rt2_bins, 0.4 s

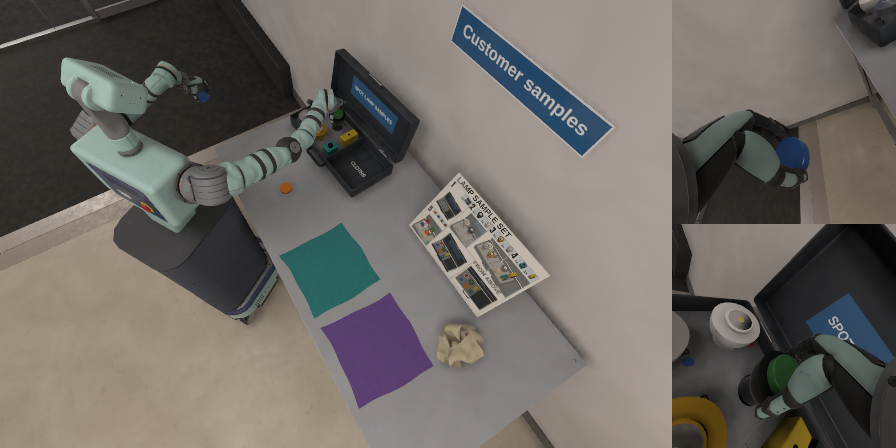R 713 -285 101, 0 0 -100, 100 -7 0, 67, tips 12 -1 106, 17 79 107, 3 78 105. L 480 252 172, 0 0 -100, -100 -1 0, 44, tips 13 -11 104, 18 -67 105, 3 -69 106. Base. Camera -217 -814 1207, 37 22 -90, 48 -88 -2

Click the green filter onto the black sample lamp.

0 128 128 124 127 127 128 91 129 128 128 128 128 128 128 128 128 128 128 128 128 128 128 162 128 128 128 128 128 128 128 128 128 128 128 128
